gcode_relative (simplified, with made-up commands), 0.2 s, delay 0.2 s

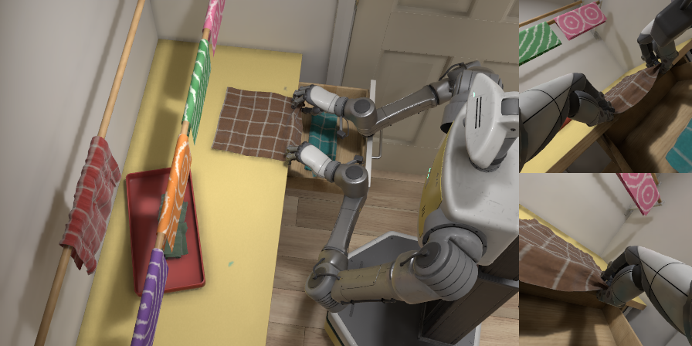R 530 -370 768, 60 -14 -79, 77 -19 61, 10, tips 16 35 134, 25 61 136, 7 62 136, -11 61 131. L 496 -184 770, 58 -20 -79, -74 25 -62, 0, tips 18 -45 135, 27 -56 136, 6 -58 134, -12 -50 131. Base. Camera 344 764 2441, 13 -46 -88, -96 -27 0

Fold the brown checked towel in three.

T1 G91 G1 X-3.0 Y-0.8 Z0.7 A0.0 B0.0 C0.0 S0.1
T1 M100 (thumb) 0.1 2.2 0.4
T1 M100 (index) 0.2 -3.3 -1.1
T1 M100 (middle) 0.0 -2.6 0.4
T1 M100 (ring) 0.0 -3.1 0.1
